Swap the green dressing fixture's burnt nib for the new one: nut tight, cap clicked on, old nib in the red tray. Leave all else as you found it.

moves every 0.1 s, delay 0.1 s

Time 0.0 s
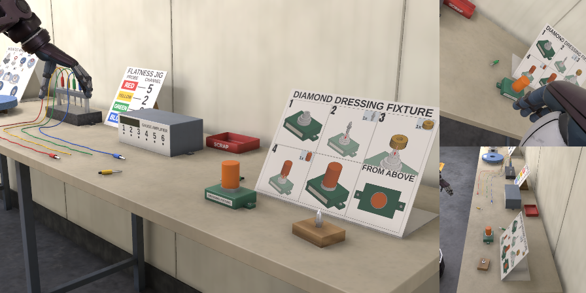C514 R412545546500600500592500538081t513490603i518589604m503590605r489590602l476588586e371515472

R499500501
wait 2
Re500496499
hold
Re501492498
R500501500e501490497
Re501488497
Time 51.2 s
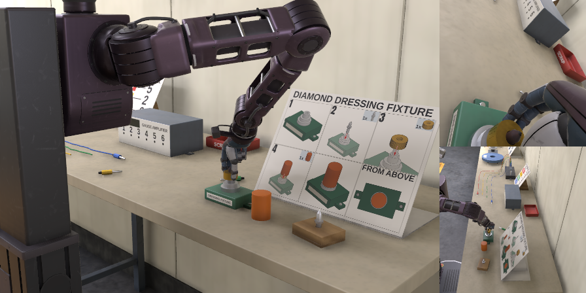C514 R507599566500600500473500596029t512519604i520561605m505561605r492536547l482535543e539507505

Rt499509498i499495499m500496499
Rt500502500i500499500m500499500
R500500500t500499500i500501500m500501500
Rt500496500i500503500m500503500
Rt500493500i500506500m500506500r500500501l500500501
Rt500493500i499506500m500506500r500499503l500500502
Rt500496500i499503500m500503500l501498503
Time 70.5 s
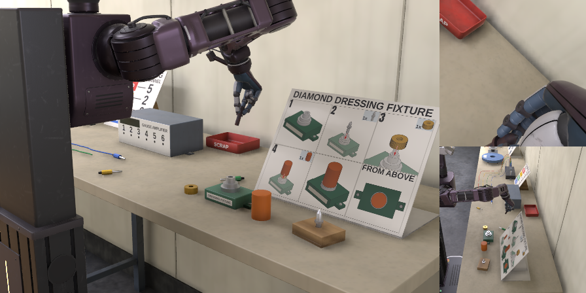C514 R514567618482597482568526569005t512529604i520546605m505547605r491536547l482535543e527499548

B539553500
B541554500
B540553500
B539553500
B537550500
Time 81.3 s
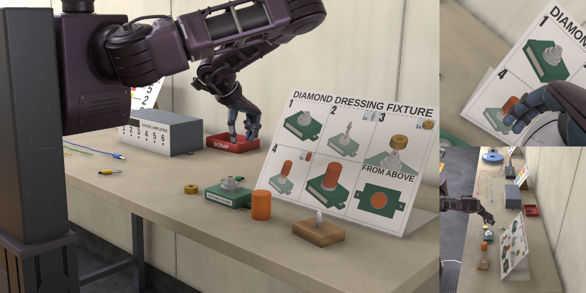C514 R517575557500600501582500557032t513517604i520562606m505562606r492534556l482533550e537498496

R530506455499512499500
R530506456500511500500
R529507456500511500500
R529507456499511500500e488529436
R529506456499512500500e482536433
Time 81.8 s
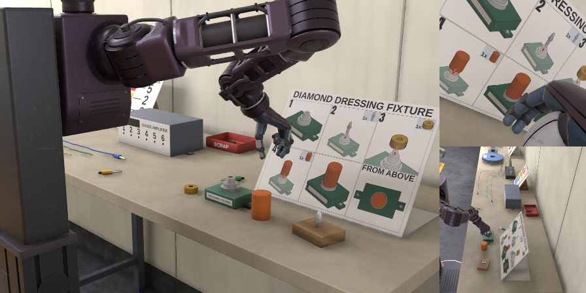C514 R532578534500600501592500539032t513517604i520562606m505562606r492534556l482533550e535508464

R529506456499512500500e476537438
R529506457500511499500e472529447
R526506462500510499500e473520459
R520503471500508499500
R513502482499505499500
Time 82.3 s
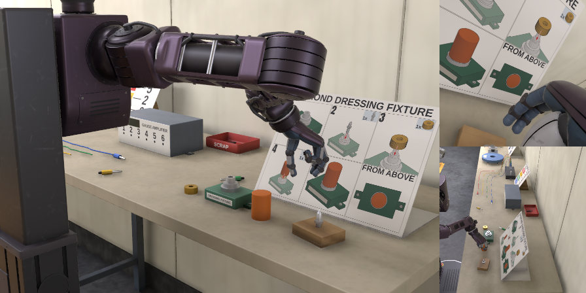C514 R547582512500600501598500520032t513517604i520562606m505562606r492534556l482533550e523521440

R506501492
R502501498
hold
hold
hold
R500506502
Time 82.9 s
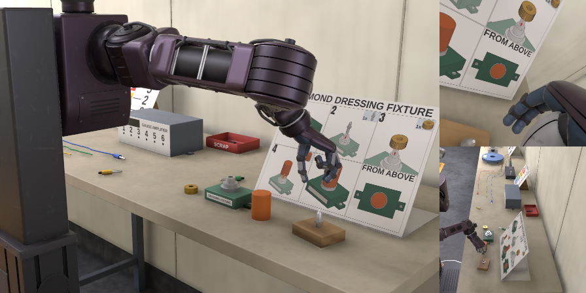C514 R550582508500600500598500518032t513517604i520562606m505562606r492534556l482533550e521522438

R502514504
R504523507
R504528508e512501516
R503526507
R502518505
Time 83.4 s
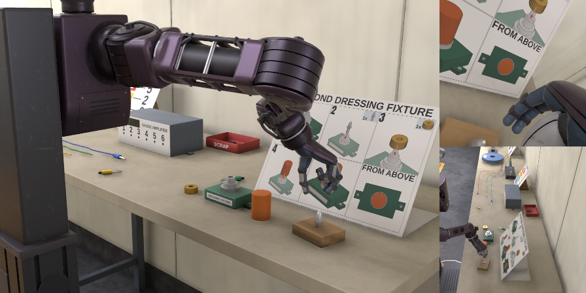C514 R551592511500600500598500518032t513517604i520562606m505562606r492534556l482533550e526522445

R500508503
hold
R499500501
hold
hold
hold
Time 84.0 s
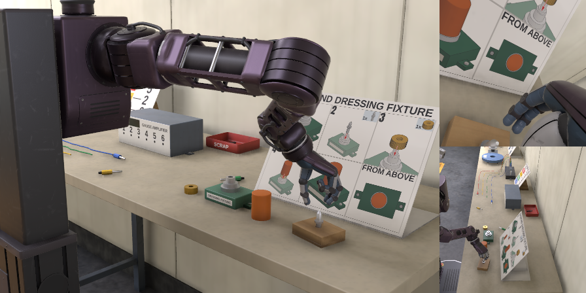C514 R552596512500600500598500518032t513517604i520562606m505562606r492534556l482533550e528522446

hold
R500499500
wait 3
R501505501t500505500i500495500m500494500
R502511501
R502516501t499502500i500498500m500498500
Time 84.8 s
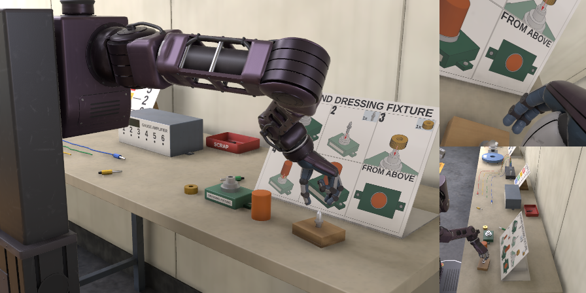C514 R552597512500600500598500518028t513519605i520559606m505559606r492534556l482533550e528522447

R501517501t500505499i500496499m500498499r500500499l500500499
R500515501t500499500i500499500m500499500r500499500l500501500
R499512500t500504499i500496499m500497499r500500499l500500499e499510501
R499507500t500507499i500496499m500495499r500500498l500500498e498509498
Rt500500501i500501500m500501500r500501500l500499500e498505498
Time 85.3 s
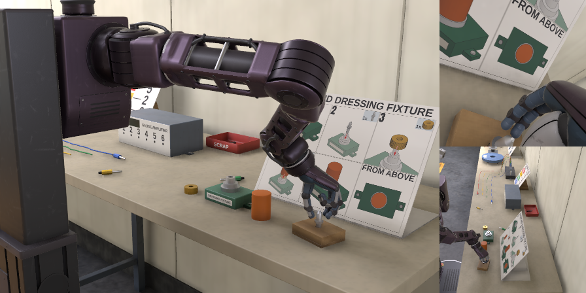C514 R553605512500600500598500518019t513523604i520555605m505555605r492534555l482533549e529525450

Rt500498501m500502501r500500501l500500501
Ri500503501m500503501
hold
Rt500506500i500495500m500495500
Ri500494500
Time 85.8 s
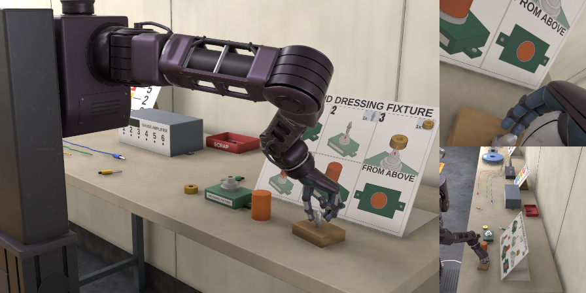C514 R553605512500600500598500518019t513523605i520556606m505555605r492534556l482533550e529525450

Rt500506500i500494500m500494500
Rt500506500i500494500m500494500
Rt500505500i500494500m500495500
Rt500500499i500494500m500499500
Rt500504498i500498499m500497498
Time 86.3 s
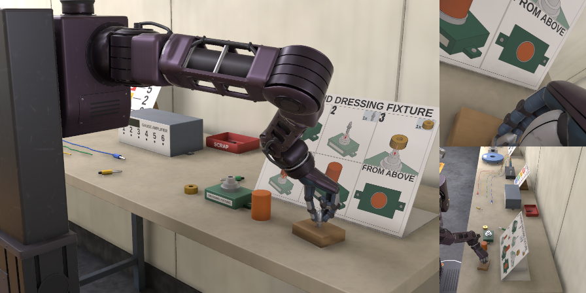C514 R553605512500600500598500518008t513528605i520547606m505550606r492534556l482533550e529525450

Rt500510497i499497498m500495498r500500499l500500499
Rt501511497r500500497l500500498
Rl501500498
Rt501508498m499494497l501500498
Rt501506498i499496499m499497498r500500498l501500498
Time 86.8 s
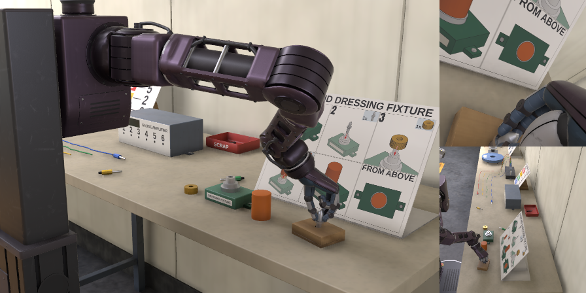C514 R553605512500600500598500518005t513531604i520548605m505549606r492534553l482533548e529525450

Rt501507498m500496498r500500498l500500498
Rm500497499
Ri499495498r500501498l500501499
R499499501l500501499
R500493501
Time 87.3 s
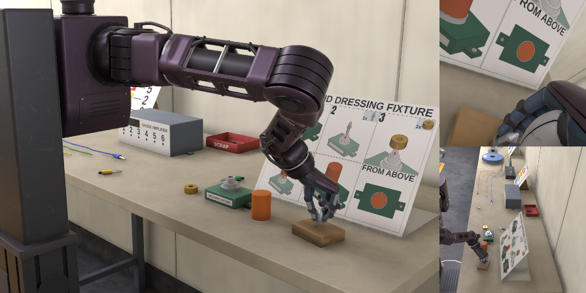C514 R553605512500600500598500518005t512531604i520547605m505548606r492534550l482534546e529525450

R500486501
R499479500
R499473500
R499464501
R499459501t501508498r499501499l500500499
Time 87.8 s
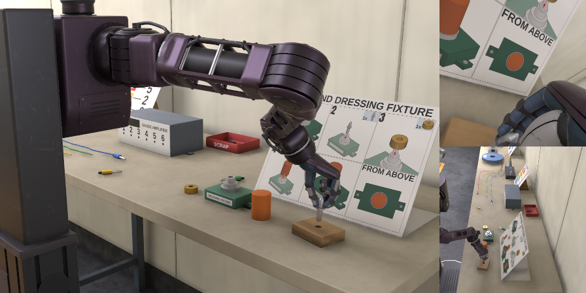C514 R553593512500600500598500518005t512531604i520547605m505548606r492534550l482534545e526523445

R499465501t502509497
R499475501t502510497i498495498m500496498l500501499
R499487501i498494498r500501498l500501499
Rl500501499
hold
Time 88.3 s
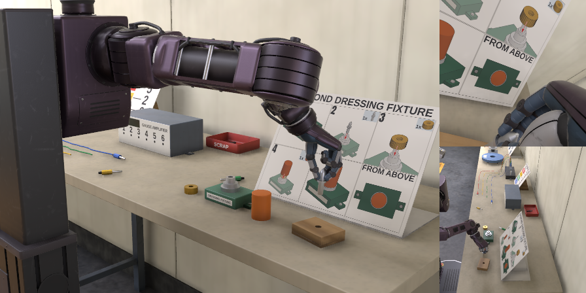C514 R553582512500600500598500518004t513531604i520548605m505548605r491536548l482535544e524522441

hold
R494500508500498500500
R486500516500496500500
R477500527500492500500
R470500535500489500500t501508498i499494498m500497499
R466500540500487500500t501507498i499495498m500498499
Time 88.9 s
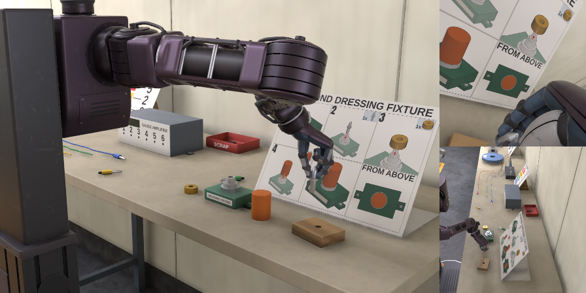C514 R547582519500600500597500526004t513531604i520548606m505548605r491536547l482535543e529521449

R464501542500487500500r500500501
R463500543500487500500t501509497i499494498m500497498e520497548
R462500543500486501500
R463500543500486501500t501510497m500496499r500500499
R463501542500486500500e509483561
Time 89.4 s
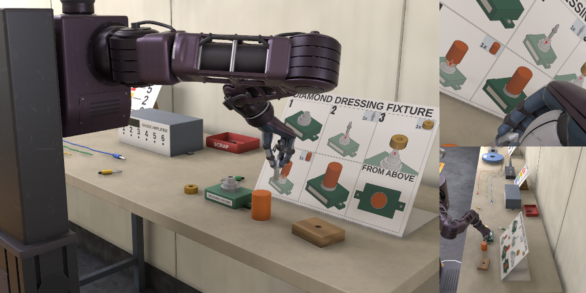C514 R528583541500600500588500548004t512531605i520547605m505549605r491536548l482535543e539520475

R463500542500487500500e503474567
R463500542500487500500m500496498e497472566
R465501540501487500500e489474563
R469503536501488500500e487482553
R479507523500493500500e491497534
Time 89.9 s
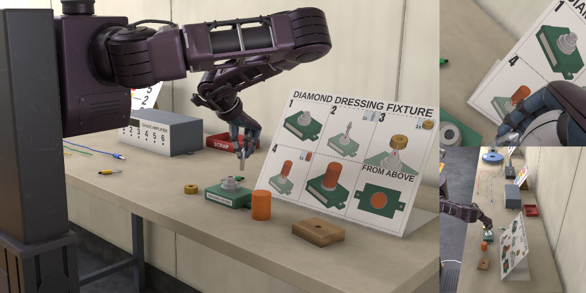C514 R510584562500600500574500567004t512531605i520547605m505549606r492536547l482535543e537507508

R489512511500496501500
R496511503t502508498
R499507500t502506498m500497499
R499503500r500500501l501499501
hold
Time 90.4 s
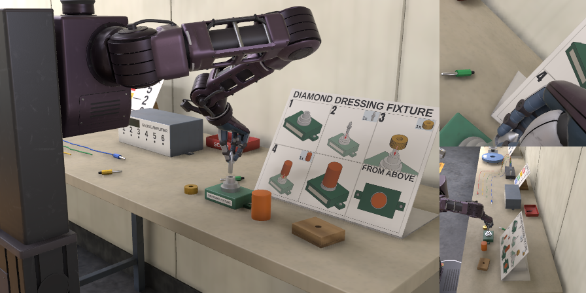C514 R507588567500600500571500571005t513531605i520547605m505548606r492536547l482535543e536511512

Rt501507498i499495498
hold
hold
hold
R499501500
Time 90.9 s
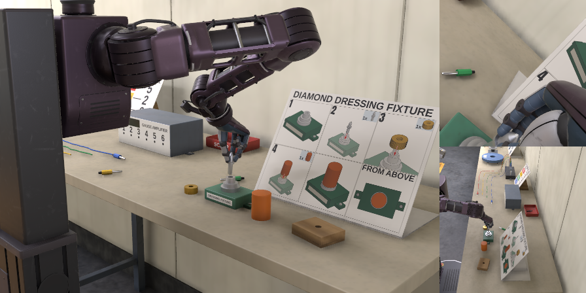C514 R507588567500600500571500571005t513530605i521547605m505548606r492536549l482534544e536511512

R500504499500500499500
R500505499
R499505500
R499504500
R499504500
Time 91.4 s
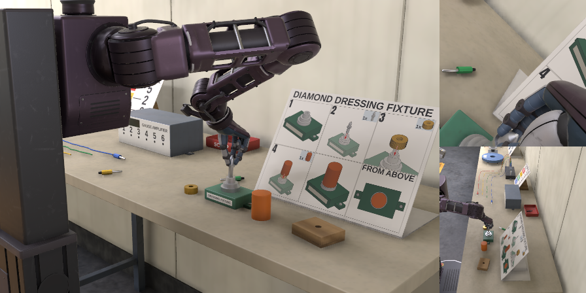C514 R507591567500600500571500571005t513530605i521547605m505548606r492536549l482534544e536513513

hold
hold
hold
R498506500t502508498m500498499r500500501
R498512500
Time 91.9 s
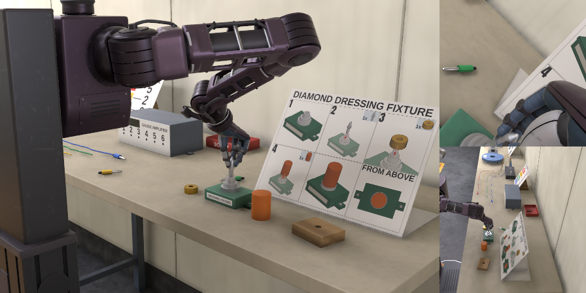C514 R507592567500600500571500571005t513530605i521547605m505548606r492536549l482534544e536514513

R499514500
R498512500
R498508500
R499503500
hold
